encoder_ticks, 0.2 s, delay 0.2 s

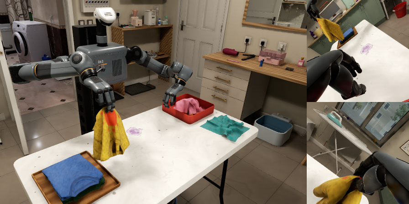R joints 33 91 -18 120 63 -59 47, 612 -338 313, 28 0 -96, 96 0 28, 0, tips 17 44 121, 24 58 125, 6 56 124, -14 43 56. L joints 18 55 -9 121 95 -84 -41, 472 186 113, 0 -9 -100, -8 99 -9, 29, tips 17 -24 124, 26 -70 125, 6 -70 125, -13 -40 67. Torso joints 538. Base. Camera 1312 -778 735, -64 63 -43, 69 72 4
2425,3086,1842,3409,2768,1372,2581,0,17,44,121,24,58,125,6,56,124,-14,43,56,2248,2677,1949,3428,3133,1097,1578,29,17,-24,124,26,-70,125,6,-70,125,-13,-40,67,538,0,0,2048

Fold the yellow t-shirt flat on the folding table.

2501,3029,1787,3514,2733,1239,2685,0,20,62,113,24,45,120,6,46,119,-13,43,57,2248,2677,1949,3428,3133,1097,1578,30,17,-24,124,25,-70,125,6,-70,125,-13,-40,66,538,0,0,2048
